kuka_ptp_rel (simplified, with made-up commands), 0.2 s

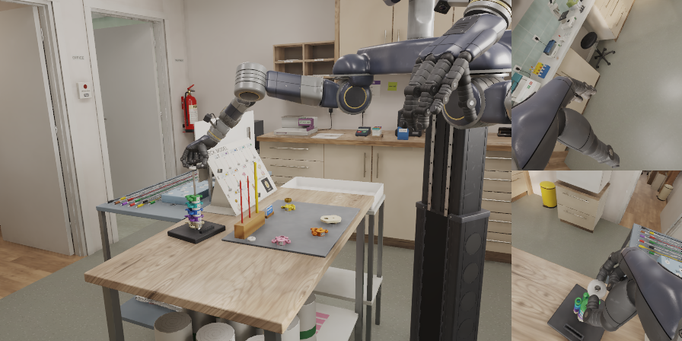R joints 23 98 116 75 -59 -61 -56, 478 -603 244, 30 27 -91, 65 -76 -1, 14, tips 18 26 106, 18 65 108, 6 44 66, -10 42 59, -21 41 54. L joints 90 93 -40 107 96 -102 19, 363 379 499, 0 0 -100, -100 0 0, 96, tips 15 12 123, 21 -106 124, 4 -106 125, -13 -107 122, -28 -104 102. Torso joints 737. Base. Camera 831 805 565, -38 -90 -23, -92 40 -4

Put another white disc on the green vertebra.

R: PTP_REL {A1 0.98, A2 -2.13, A3 2.31, A4 -1.32, A5 1.80, A6 1.82, A7 -2.03}
R: GRIP(11.1)
L: PTP_REL {A1 0.00, A2 -0.14, A3 -0.13, A4 0.16, A5 -0.12, A6 0.09, A7 0.03}
SET_torso({t1 1.1})
